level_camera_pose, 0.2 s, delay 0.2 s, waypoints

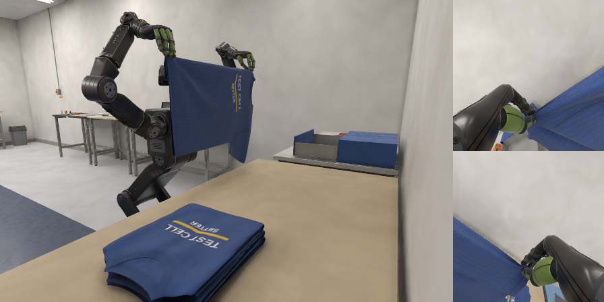R -199 -147 977, 39 89 -25, 75 -46 -48, 0, tips 15 37 124, 22 52 126, 4 52 126, -13 47 121, -27 49 109. L 131 -148 1499, 40 88 -25, -75 47 47, 0, tips 16 -37 125, 22 -52 126, 7 -52 126, -13 -47 122, -28 -49 109. Base. Camera 1202, 0 21 98, 100 0 0
R450463494539589475575454452000t500500500i500500500m500500500r500500500l500500500 L533463625540588475425547547000t500500500i500500500m500500500r500500500l500500500 B500500500

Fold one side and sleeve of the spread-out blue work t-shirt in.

R450463494539589476575454452000t505533484i497478490m501489494l500501500 L533463625539589476425546547000t503463482i497520491m498511494r500499500
